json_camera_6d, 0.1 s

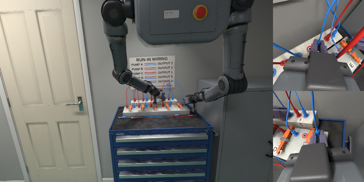R 401 104 1190, -27 29 92, 94 -10 31, 13. L 245 67 1253, 59 38 71, 73 12 -67, 12. Base. Camera 463, -5 -97 -23
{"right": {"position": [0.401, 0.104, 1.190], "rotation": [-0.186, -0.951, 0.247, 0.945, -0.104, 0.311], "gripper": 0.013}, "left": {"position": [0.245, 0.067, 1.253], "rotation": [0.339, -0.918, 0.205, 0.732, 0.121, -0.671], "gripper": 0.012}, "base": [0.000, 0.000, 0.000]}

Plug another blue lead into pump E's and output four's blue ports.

{"right": {"position": [0.401, 0.104, 1.190], "rotation": [-0.187, -0.949, 0.254, 0.945, -0.103, 0.311], "gripper": 0.028}, "left": {"position": [0.244, 0.070, 1.252], "rotation": [0.346, -0.914, 0.212, 0.732, 0.122, -0.670], "gripper": 0.000}, "base": [0.000, 0.000, 0.000]}
